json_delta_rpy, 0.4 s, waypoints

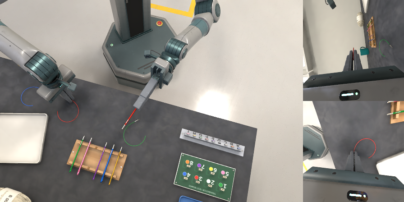R 484 -546 878, 0 0 -100, 45 -89 0, 2. L 688 -336 1012, 50 -87 0, 0 0 -100, 4. Camera 947 -423 1775, -31 17 -94, 48 88 0

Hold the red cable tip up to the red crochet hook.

{"right": {"position": {"x": 59.6, "y": 23.8, "z": 51.2}, "rotation": {"roll": -0.4, "pitch": 0.2, "yaw": -19.4}, "grip": 0.00}, "left": {"position": {"x": -0.4, "y": 0.5, "z": 0.5}, "rotation": {"roll": 0.0, "pitch": 0.0, "yaw": 0.1}, "grip": 0.00}}
